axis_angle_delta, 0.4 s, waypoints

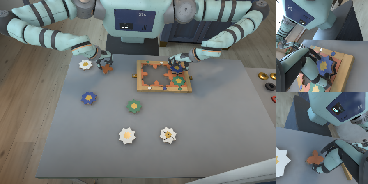R 291 -132 888, 0 1 -100, -61 79 0, 28, tips 13 11 104, 13 67 105, 6 37 62. L 291 221 890, 1 0 -100, 41 91 0, 33, tips 13 -8 92, 13 -70 92, 5 -38 52. Base. Camera 843 -24 1482, -56 7 -83, 1 100 7

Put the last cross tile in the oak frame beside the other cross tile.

right position: 0.0 0.0 -0.1; rotation: -0.93 -0.12 -0.34 0.4; gripper: 2.8; thumb: 0.0 0.0 0.0; index: 0.0 0.0 0.0; middle: 0.0 0.0 0.0
left position: -0.1 0.1 -0.2; rotation: 0.36 0.92 -0.18 0.2; gripper: 1.8; thumb: 0.0 -1.0 -0.1; index: 0.1 1.0 -0.2; middle: 0.0 0.0 0.0
base: 0.0 0.0 0.0
